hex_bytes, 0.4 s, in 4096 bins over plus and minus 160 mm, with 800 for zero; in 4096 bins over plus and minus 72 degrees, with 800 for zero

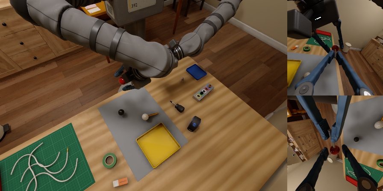R -86 441 338, -47 80 37, 48 58 -66, 50. L -21 427 370, -89 27 -37, -41 -12 90, 7. Camera 1475, 0 86 52, 100 0 0

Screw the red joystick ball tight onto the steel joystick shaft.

7757D488778699480698B7BB8248AC7E084B68CFF9
